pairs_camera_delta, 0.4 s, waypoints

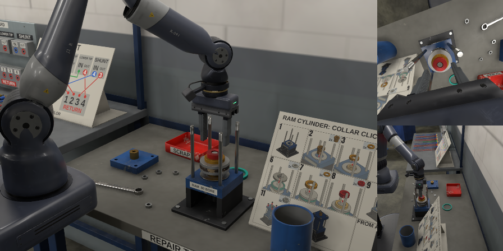R 67 33 1183, 2 93 36, -83 -19 53, 56. Base. Camera 665, -2 -93 -36

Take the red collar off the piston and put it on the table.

position x=+0 y=+34 z=+13 rotation rx=+0.1 ry=+0.0 rz=-0.1 | base forward=+0 left=+0 turn_left=+0.0
